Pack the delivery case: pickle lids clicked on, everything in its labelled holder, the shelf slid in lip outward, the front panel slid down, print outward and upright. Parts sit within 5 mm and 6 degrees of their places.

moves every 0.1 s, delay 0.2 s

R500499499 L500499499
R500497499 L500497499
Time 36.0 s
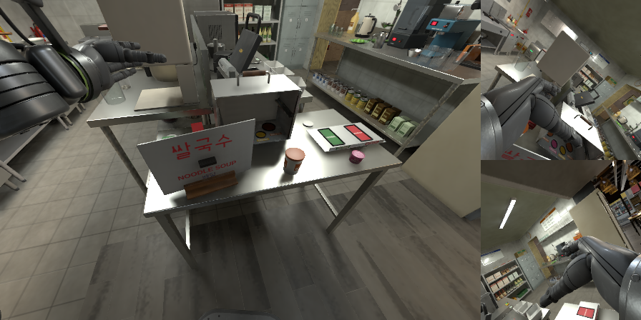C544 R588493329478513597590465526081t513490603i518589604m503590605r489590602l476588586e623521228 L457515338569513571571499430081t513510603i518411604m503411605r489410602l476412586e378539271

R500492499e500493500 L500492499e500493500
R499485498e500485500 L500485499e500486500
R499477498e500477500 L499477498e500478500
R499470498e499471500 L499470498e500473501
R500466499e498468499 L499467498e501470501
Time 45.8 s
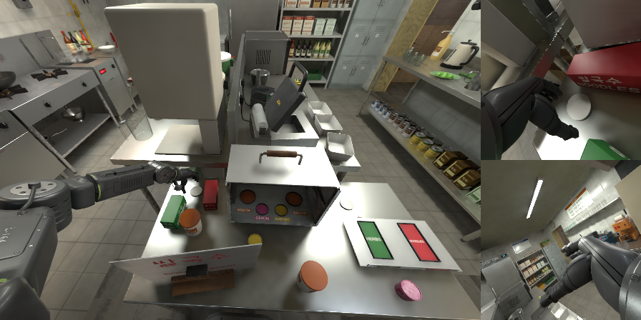C544 R588493329478514597590465526081t513490603i518589604m503590605r489590602l476588586e623521227 L444652369500600500445500416065t513500605i518422605m503422605r490421602l478423591e400571294

hold
L501500498500500500500
hold
hold
L500499499
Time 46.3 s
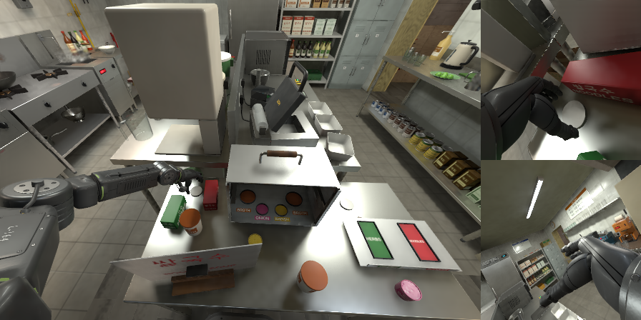C544 R588493329478514597590465526081t513490603i518589604m503590605r489590602l476588586e623521227 L447652369500600500445500417065t513500605i518422605m503422605r490421602l478423591e400570295

L500500499
L500505499
L500511499
L499514499
L500514500
L500514499
L500513499
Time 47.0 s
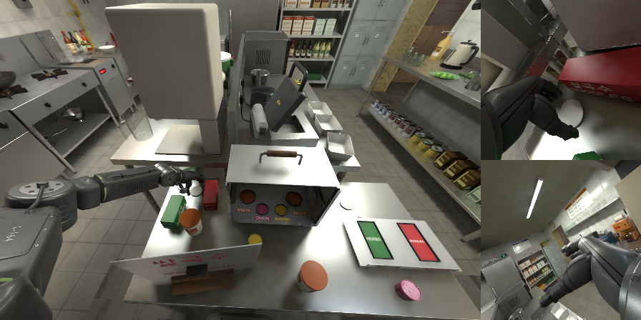C544 R588493329478514597590465526081t513490603i518589604m503590605r489590602l476588586e623521227 L447655369500600500445500417065t513500605i518422605m503422605r490421602l478423591e402573295

L499509499
hold
hold
Lt500498500i500504500m500503500r500503500l499503501
Lt500492500i500510500m500509500r500508500l499508501
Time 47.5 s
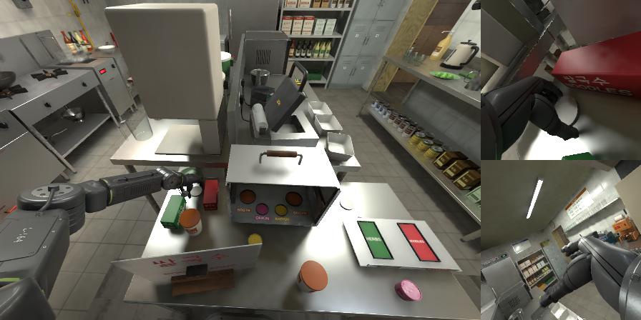C544 R588493329478514597590465526081t513490603i518589604m503590605r489590602l476588586e623521227 L447660369500600500445500417065t513500605i518422605m503422605r490421602l478423591e403575295

Lt500489500i500513500m500512500r500512500l499511501
Lt500489500i500507500m500512500r500512500
Lt500502500i500499500m500505500r500505500l500503498
Lt500494500i500503500m500500499r500503500
Lt500486499i500507500m500501499
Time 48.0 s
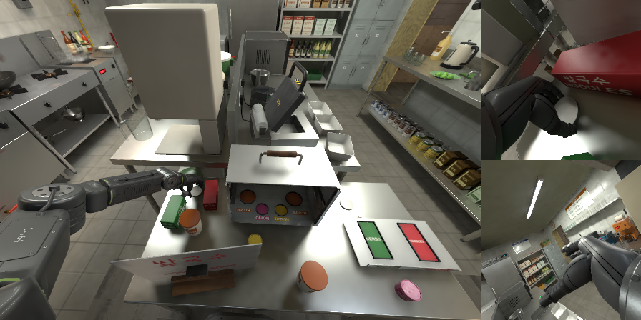C544 R588493329478514597590465526081t513490603i518589604m503590605r489590602l476588586e623521227 L447660369500600500445500417051t513495605i518431605m503431606r490434602l477435593e403575295

Lt501479498i500510499m500503499l500499500
Lt501481498r500501500
Lt501481498i499512499m500507499r500503500l500501500
Li499513499l500502500
Lm501508499
